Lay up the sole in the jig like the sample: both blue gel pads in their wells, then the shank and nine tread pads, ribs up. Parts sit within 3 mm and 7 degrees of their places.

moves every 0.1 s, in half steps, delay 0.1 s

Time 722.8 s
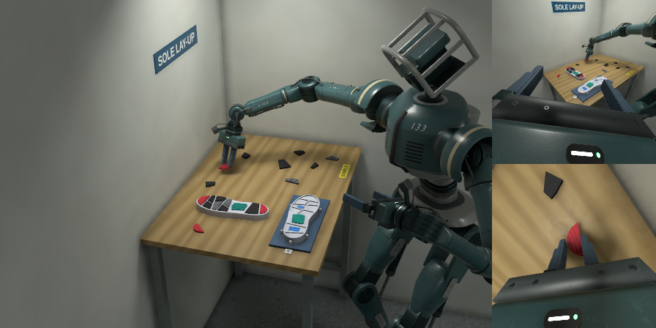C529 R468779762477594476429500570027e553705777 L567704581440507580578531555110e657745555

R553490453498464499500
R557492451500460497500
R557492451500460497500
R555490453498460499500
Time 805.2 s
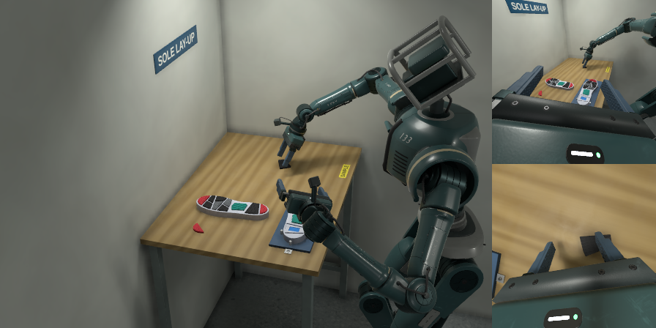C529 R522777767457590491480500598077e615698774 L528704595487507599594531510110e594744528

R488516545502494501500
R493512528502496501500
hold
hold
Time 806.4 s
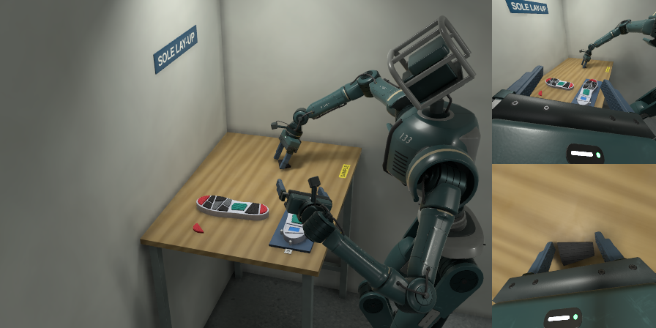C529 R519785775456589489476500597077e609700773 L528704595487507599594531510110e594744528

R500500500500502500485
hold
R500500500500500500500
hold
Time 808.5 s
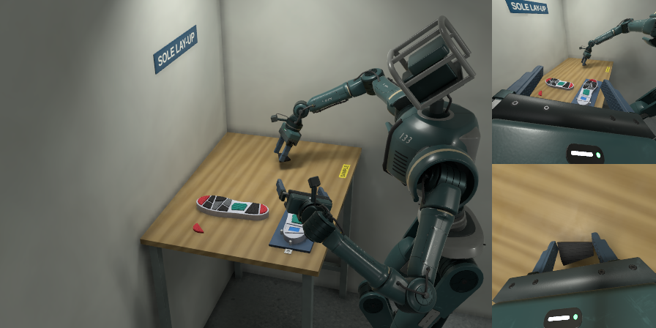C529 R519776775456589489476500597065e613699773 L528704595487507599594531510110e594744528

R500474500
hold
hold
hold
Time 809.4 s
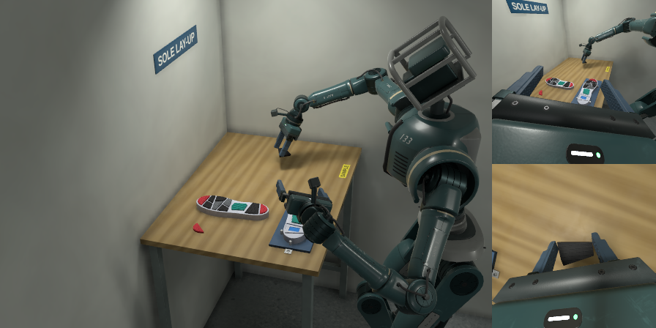C529 R519771773456589489476500597065e614698772 L528704593487507599594531510110e594744527

B503524496
B503527496
B504530496
B504534495
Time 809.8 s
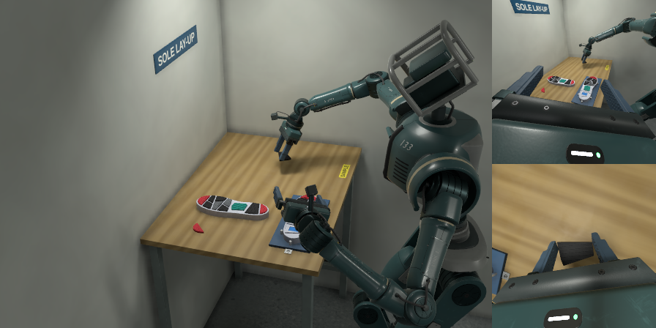C529 R519771764456589489477500597065e614698763 L526704584488507599595531509110e591744518

B505536495
B505537495
B505538495
B504538494
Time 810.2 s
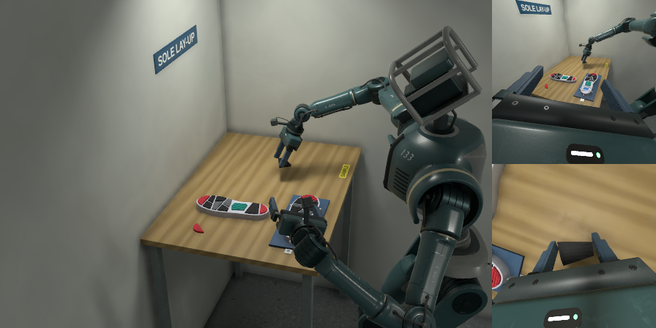C529 R518771751456589490479500598065e613698748 L522704570489507599595531508110e587744503

B504538494
B505537495
B505534496
B504532496
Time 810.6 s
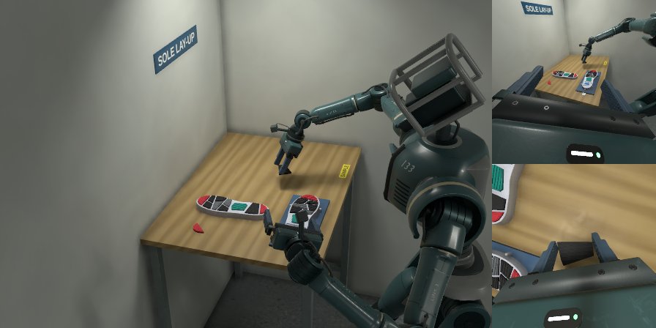C529 R517770737456589491480500598065e613698733 L518704556491507599595531506110e582744488

B503529496
B503526496
B503521497
B502516497
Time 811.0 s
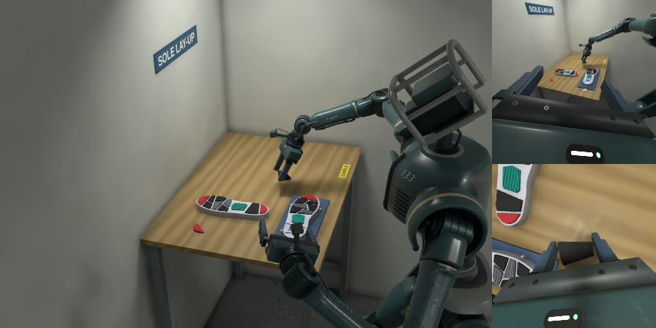C529 R517770726456589491481500598065e612698721 L515704546492507599595531505110e578744476

B501512498
B501507499
hold
B502503499
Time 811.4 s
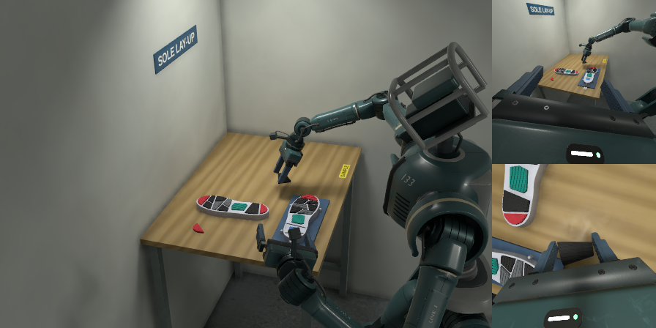C529 R516770722456589492482500598065e611698715 L514704542493507599595531505110e577744471

B505508496
B508513494
B511518492
B513522491
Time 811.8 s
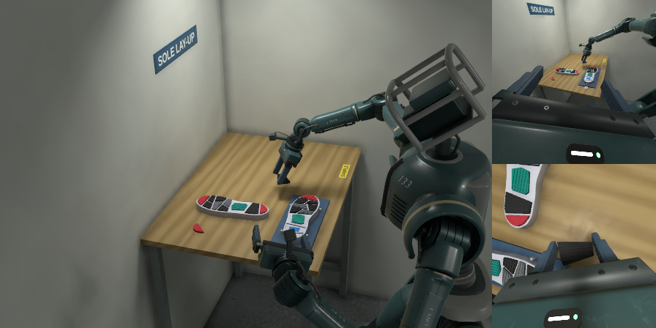C529 R515771720456589492483500599065e610698713 L511704540494507600595531504110e573744469

B516525489
B518529488
B520532486
B522534485
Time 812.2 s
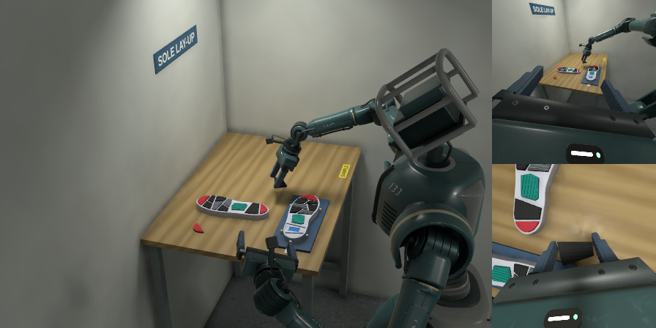C529 R512771714455589493486500599065e607698704 L502704534497507600595531500110e563744461

B523536484
B523537483
B524538483
B524538483
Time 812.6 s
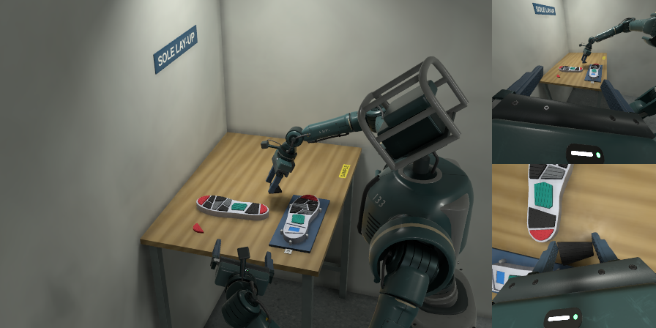C529 R507771705455589496491500600065e602698690 L488704525502507600595531496110e546744450

B524538483
B523537484
B523535484
B521533485
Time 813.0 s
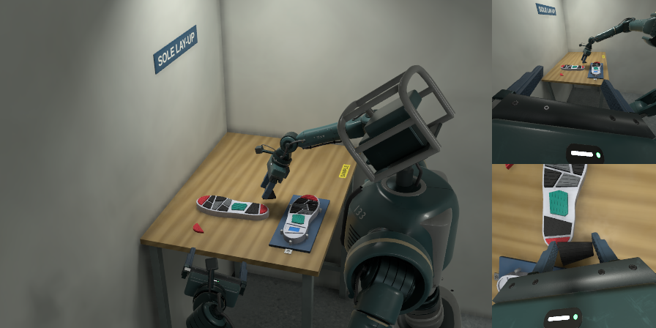C529 R502771695455589498496500600065e595698676 L474704517507507600595531491110e528744440

B519531486
B517528488
B515524490
B513519492
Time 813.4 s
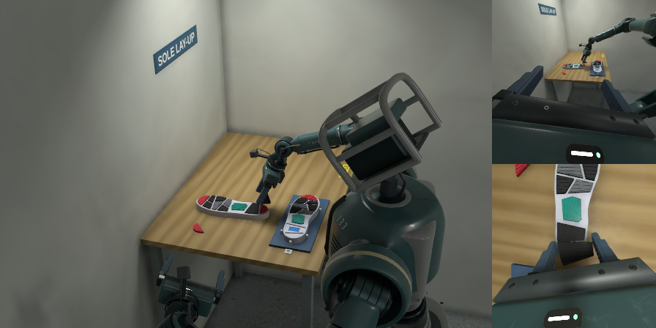C529 R497770688455589500500500600065e590698665 L463704511511507599594531487110e512744431

B510515493
B507511495
B504507497
hold
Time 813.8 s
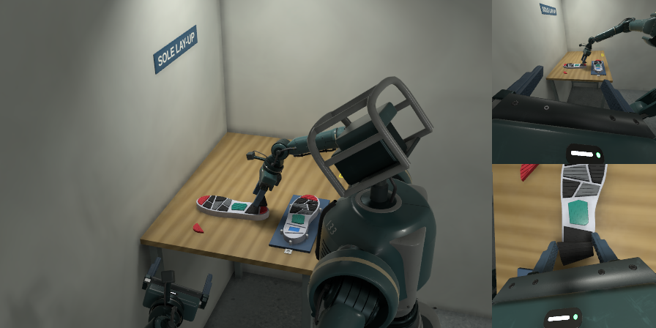C529 R495771685455589501502500600065e586698660 L457704509513507599594531486110e504744428

hold
hold
hold
hold
R504494495500508500500
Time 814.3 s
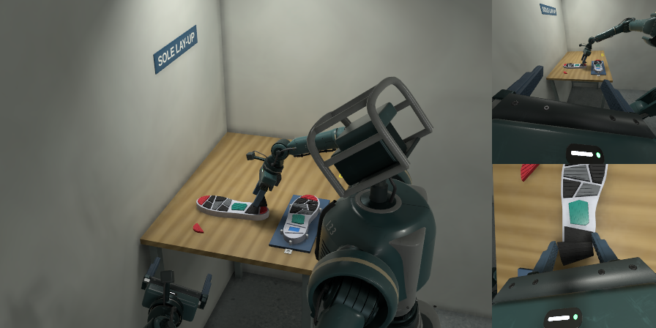C529 R495771685455589501502500600065e586698659 L457704509513507599594531486110e503744427

R509490492500518500500
R514488486500526500500
R518492484501532498500
R520494483501536498500
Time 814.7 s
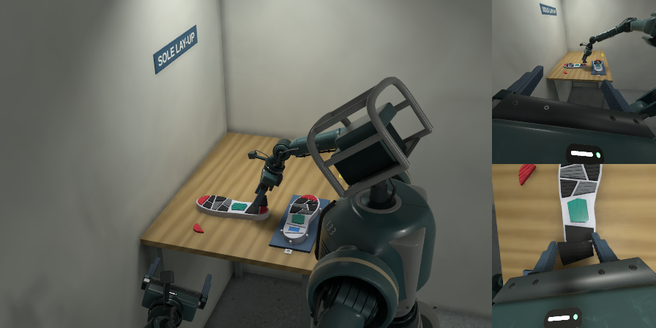C529 R496769684455589505513500599065e589698659 L457704509513507599594531486110e503744427

R521496481500540500500
R521498478500540500500
R522500480500540500500
R521498481500540500500
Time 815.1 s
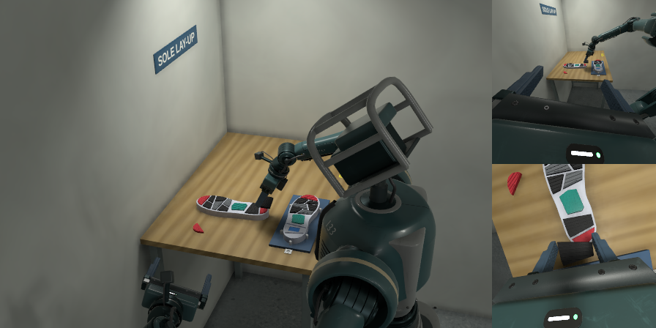C529 R501768680459589518539500592065e595698658 L457704509513507599594531486110e503744427

R524500481500540500500
R522500480500538500500
R522502480500538500500
R522502480501540498500
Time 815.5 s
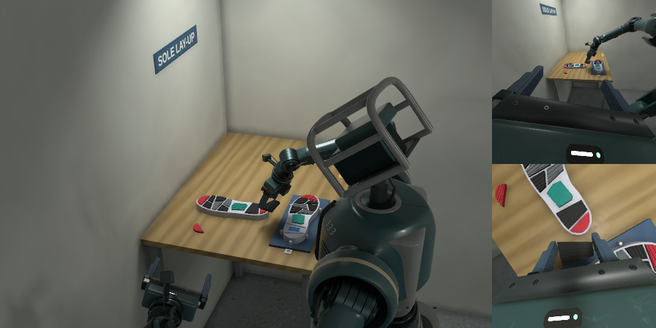C529 R505768675465589528563500577065e597698657 L457704509513507599594531486110e503744427

R522502480501540498500
R522502480500540500500
R522502480500540500500
R524502478500540500500
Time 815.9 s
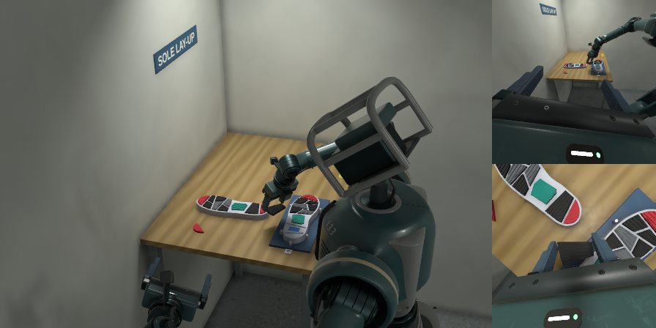C529 R510768671475589537583500556065e596698657 L457704509513507599594531486110e503744427

R522502477500538500500
R524504478500538500500
R522504480500538500500
R524506478500540500500
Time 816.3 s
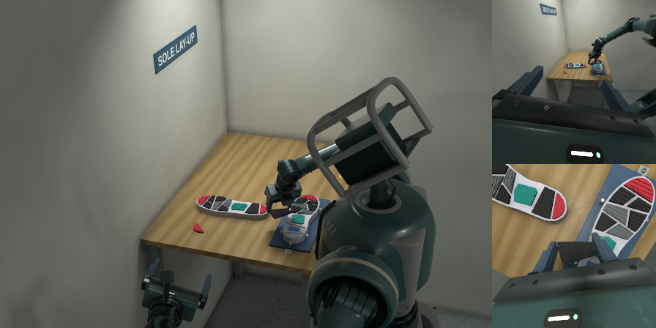C529 R515769667486589542595500531065e594698658 L457704509513507599594531486110e503744427

R524506478501540498500
R522506480501538498500
R521506478500536500500
R520508480500534500500
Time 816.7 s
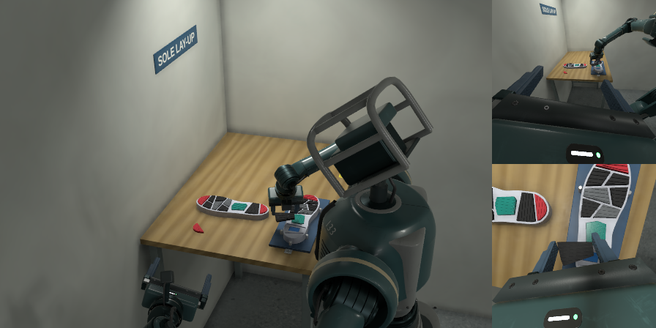C529 R520770662499589545600500503065e589699659 L457704509513507599594531486110e503744427

R517510483500528500500e481498505
R513512487500522500500e485496503
R511510491500516500500
R507508495500510500500
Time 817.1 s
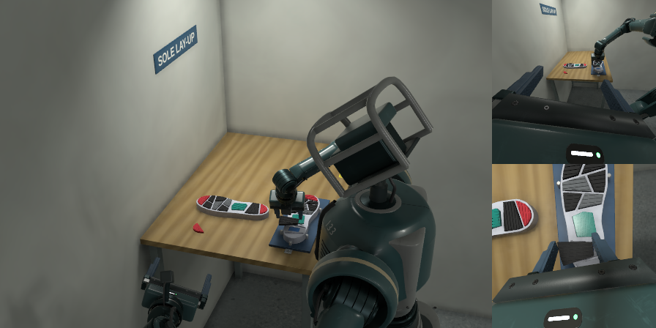C529 R524772659508590544598500482065e586698659 L457704509513507599594531486110e503744427

hold
hold
hold
R516506493499500502500
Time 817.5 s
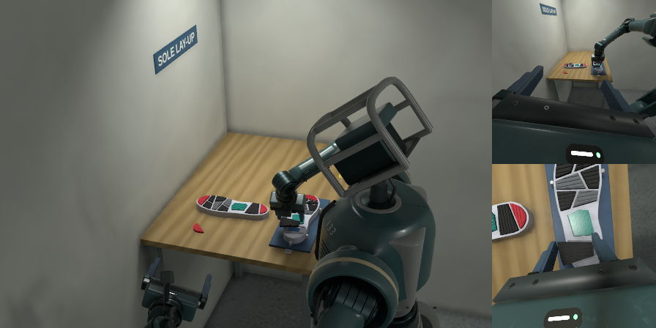C529 R525773658510590543597500477065e585698659 L457704509513507599594531486110e503744427

R530514489
R525518492499500502500
R510516498
R500512500
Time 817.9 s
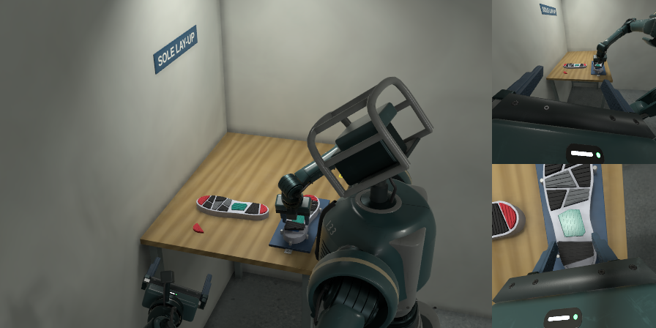C529 R529776657509590543597501477065e589699659 L457704509513507599594531486110e503744427

R500510500
hold
hold
hold
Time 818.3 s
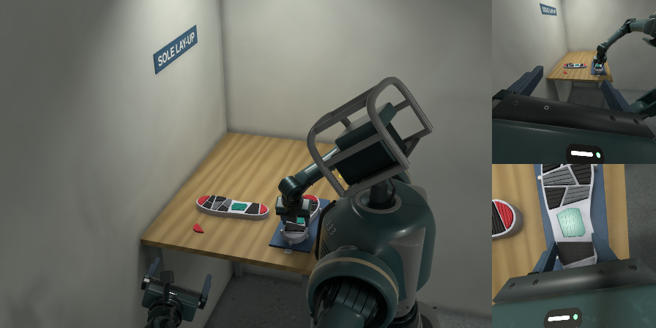C529 R529778657509590543597501477065e588699659 L457704509513507599594531486110e503744427

R500500500500500500505
hold
hold
hold
R496490499500498500500
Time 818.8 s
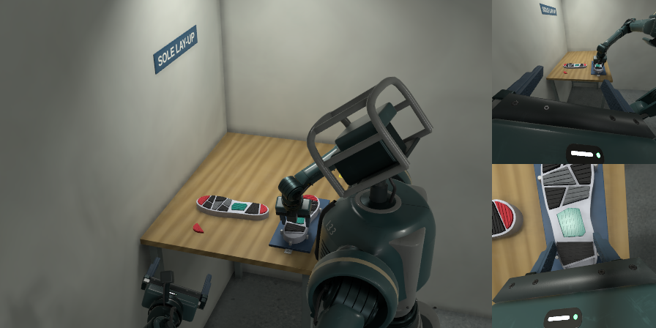C529 R529778657509590543597501477070e588699659 L457704509513507599594531486110e503744427

R489472501
R468464504500494500465
R435472509500486500500
R412484512501480498500
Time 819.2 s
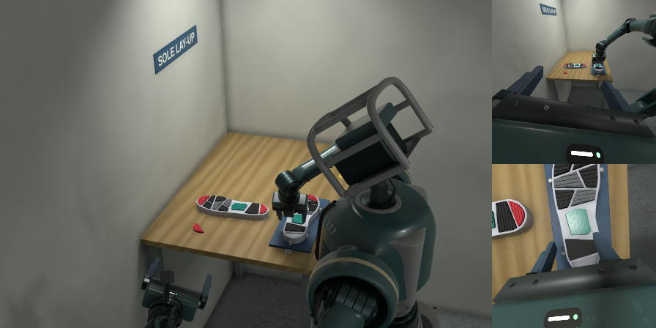C529 R524773657507590543598501481065e588699659 L457704509513507599594531486110e503744427

R398492513501476498500e418492504
R395496514500476500500
R393498515502476501500
R395502514502476501500
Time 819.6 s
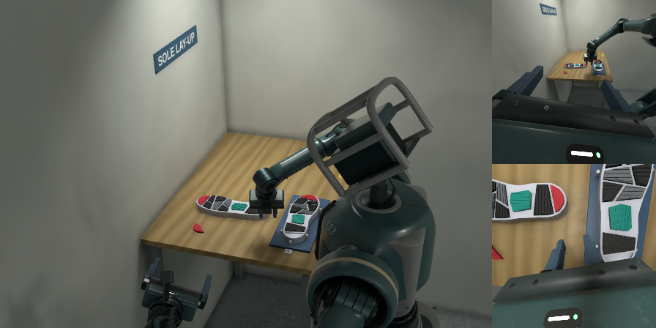C529 R503771660501590544600500497035e572697659 L457704509513507599594531486110e503744427

R395504514502474501500
R395506514500474500500e422500481
R395506514500476500500
R393506512502476501500
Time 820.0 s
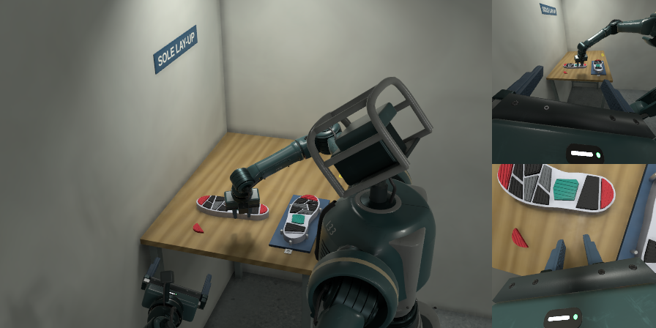C529 R481772662493590544599500515035e555698656 L457704509513507599594531486110e503744427

R396512512502476501500
R398514513502476501500
R400514513502476501500
R407516511502478501500
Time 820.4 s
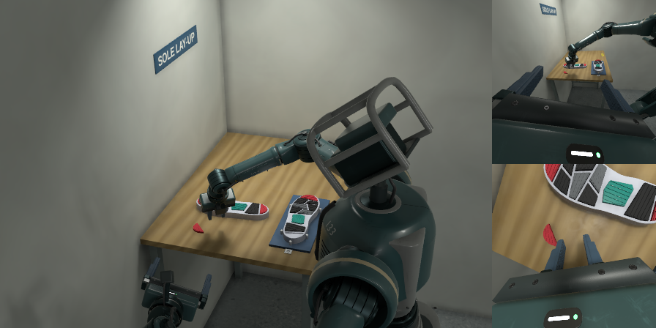C529 R459774664486589543595500532035e539701649 L457704509513507599594531486110e503744427

R421518510502482501500
R440522507502486501500
R458524507502490501500
R475520505502494501500
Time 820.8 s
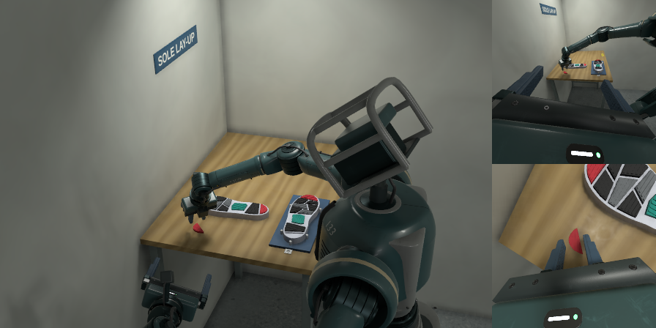C529 R443778666480589542590500543035e527706639 L457704509513507599594531486110e503744427

hold
hold
R502500501
hold
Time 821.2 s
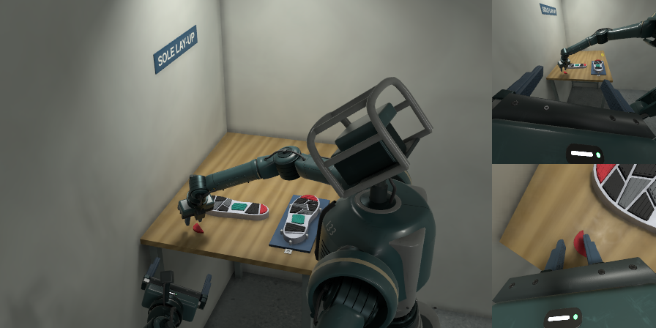C529 R441780666479588542589500545035e524708636 L457704509513507599594531486110e503744427

R504506501499500502500
R510516503497502503500
R513526503497504503500
R507528501
R503520500
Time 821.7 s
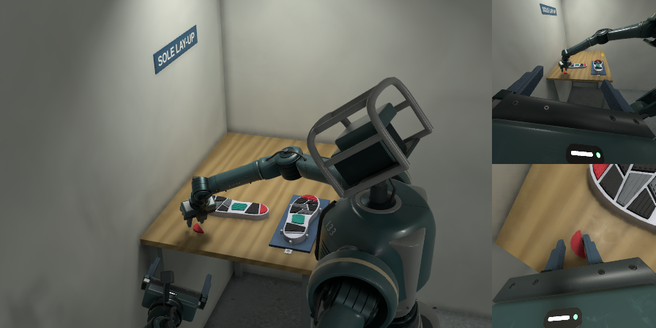C529 R443783667478589541590502544035e525709638 L457704509513507599594531486110e503744427

R500510500
hold
hold
R500500500500500500486
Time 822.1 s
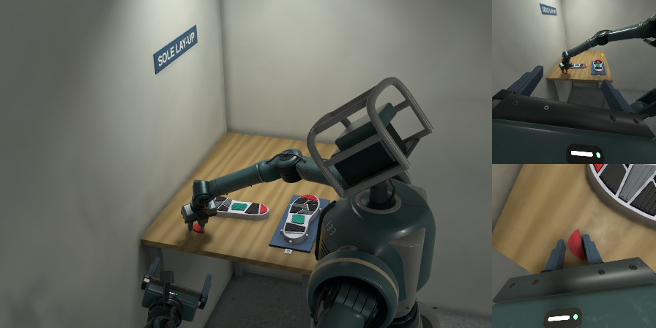C529 R443785667478589541590502543035e525711637 L457704509513507599594531486110e503744427

hold
hold
hold
hold
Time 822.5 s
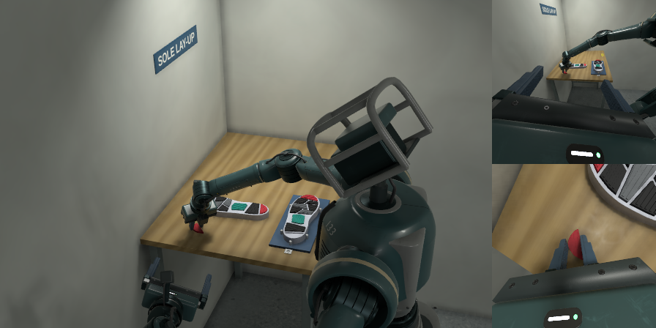C529 R443785667478589541590502544024e525711637 L457704509513507599594531486110e503744427

hold
R500500500500500500496
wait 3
R500494500
R500482500
R500474500
R500474500
R500480500
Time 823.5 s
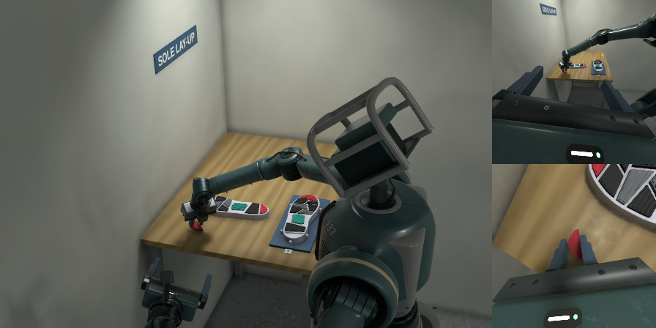C529 R443782667478589541590502544024e526709638 L457704509513507599594531486110e503744427

R500490500
hold
hold
R519492495500492500500e525480523
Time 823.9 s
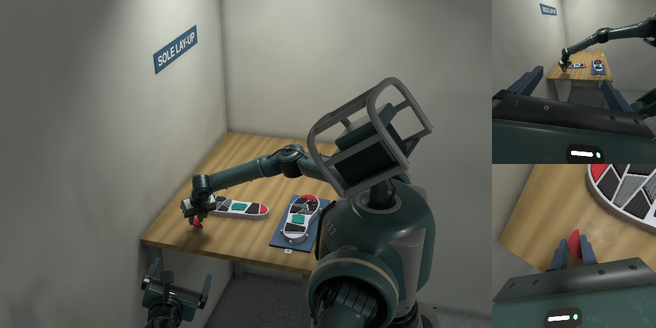C529 R443780667478589541590502544024e526708639 L457704509513507599594531486110e503744427

R542482488500484500500
R567478483500476500500
R583484476498470499500
R595486470498464499500
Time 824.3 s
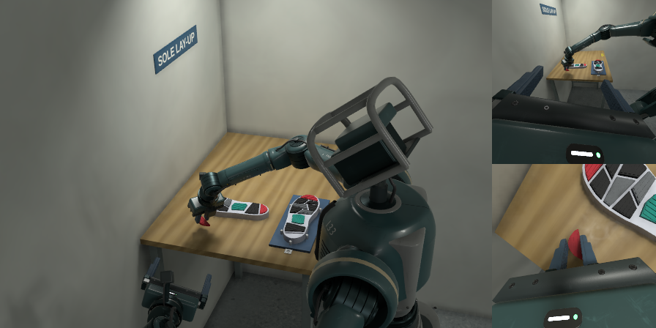C529 R451777665474588539585502553024e536703647 L457704509513507599594531486110e503744427

R599488468498462499500
R602488468498462499500
R604490470500462497500
R601492470500462497500
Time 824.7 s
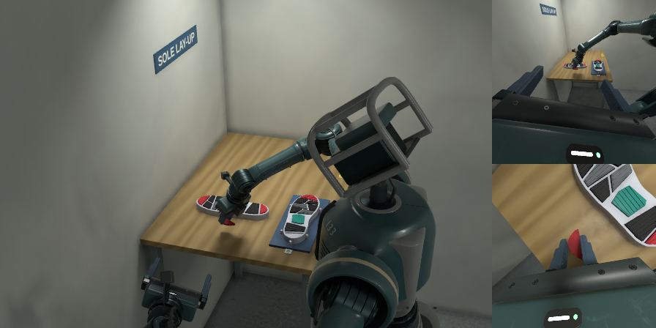C529 R471774659465588531568502573024e560699657 L457704509513507599594531486110e503744427

R603494471498462499500
R604494470498460499500
R604496470500460500500
R601498470500462500500
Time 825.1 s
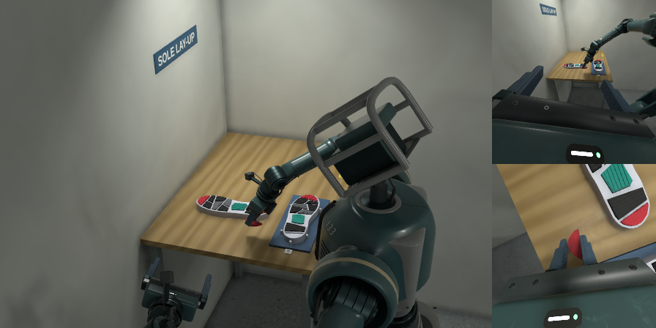C529 R493772653458588520546501589024e585698659 L457704509513507599594531486110e503744427

R597500472498464499500
R586500473498468499500e599500463
R575504476500472500500e583504460
R557508482500478500500
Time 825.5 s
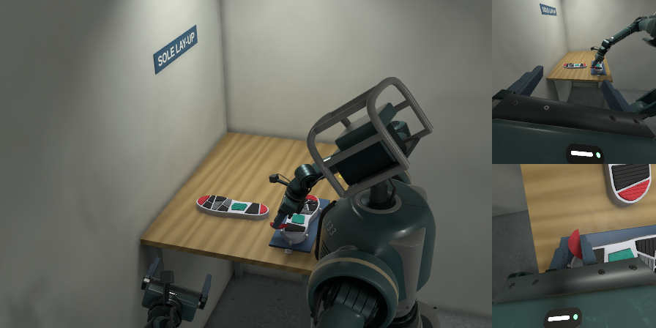C529 R513772647454588509521501598024e609698653 L457704509513507599594531486110e503745427

R542510488500484500500
R522510492
hold
hold
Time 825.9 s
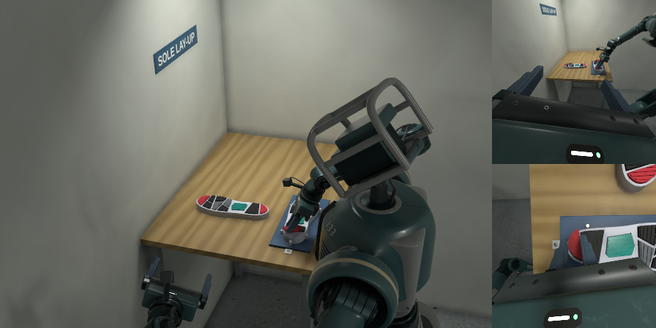C529 R523773644453588504509500600024e619698648 L457704509513507599594531486110e503745427

hold
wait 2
R500500503
hold
hold
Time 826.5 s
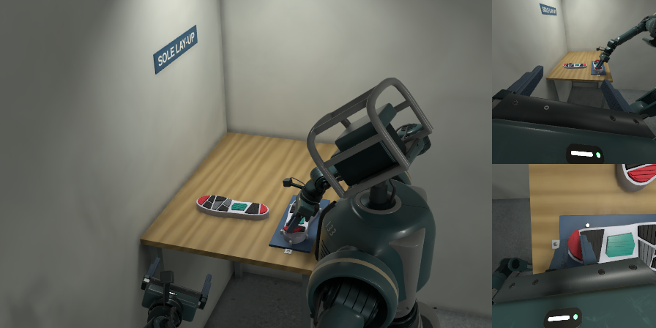C529 R523773644453588504509500600024e618698648 L457704509513507599594531486110e503745427

hold
R507504495
R511508491
R509510492
R503510497
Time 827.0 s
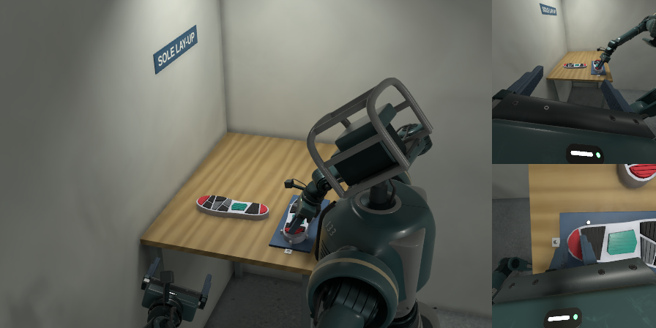C529 R524775643453588504509500600024e619698648 L457704509513507599594531486110e503745427

R500508500497500500500
R500506500
R500502500500500500500
hold
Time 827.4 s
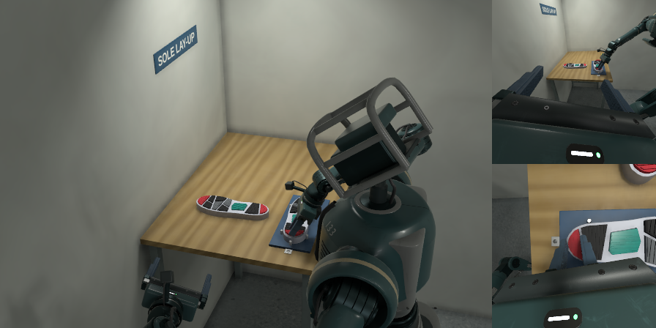C529 R524776643453588503509501600024e619697648 L457704509513507599594531486110e503745427

hold
R500500500
R500500500500500500510
R500500500500500500505
hold
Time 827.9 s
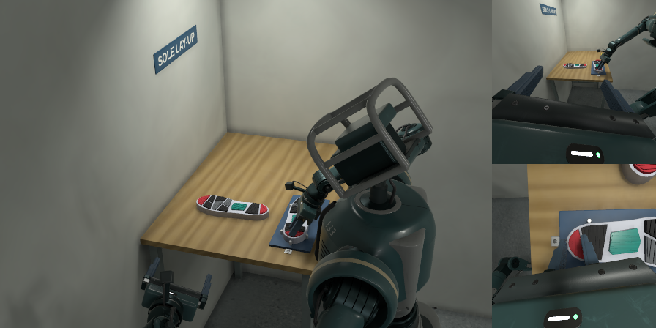C529 R524776643453588504509501600030e619697648 L457704509513507599594531486110e503745427

hold
R500496500
R500478500
R503456503500500500540
R519438508498500499540e539498472
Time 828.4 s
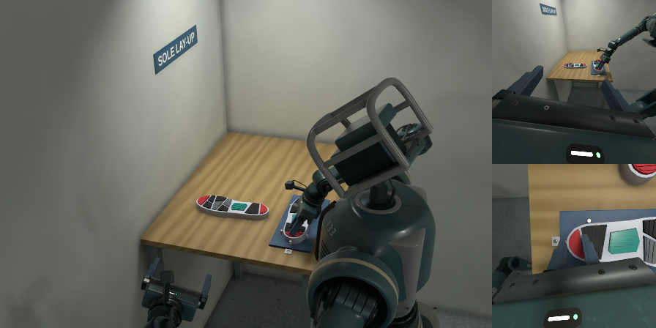C529 R524774643453588504510501600029e619697648 L457704509513507599594531486110e503745427

R538432516500500497540e559500458
R559436523500500494540e565498447
R572446526500500494540e564496442
R569458527500500494540e553494446
